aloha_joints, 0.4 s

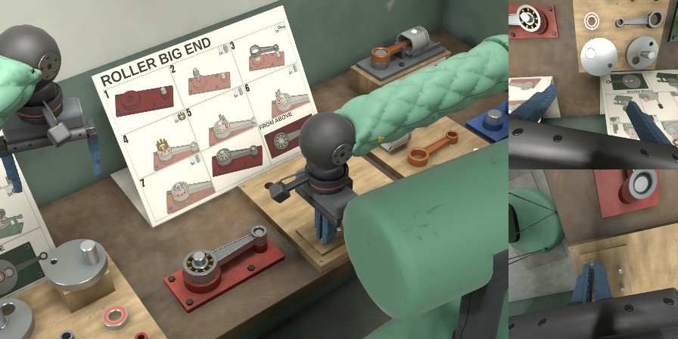R joints 101 35 -89 135 -81 87 -6, 526 23 898, 0 0 -100, 96 28 0, 6. L joints 145 66 -119 119 113 -101 50, 630 431 1083, 2 5 -100, -2 100 4, 110. Torso joints 480. Camera -211 351 1743, 73 -21 -65, -31 -95 -5
[2.527, 1.153, -2.078, 2.080, 1.964, -1.758, 0.872, 1.00, 1.766, 0.602, -1.555, 2.348, -1.417, 1.520, -0.110, 0.05, 0.480]

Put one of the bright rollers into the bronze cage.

[2.528, 1.155, -2.078, 2.081, 1.965, -1.761, 0.871, 1.00, 1.799, 0.583, -1.514, 2.327, -1.358, 1.546, -0.106, 0.00, 0.480]
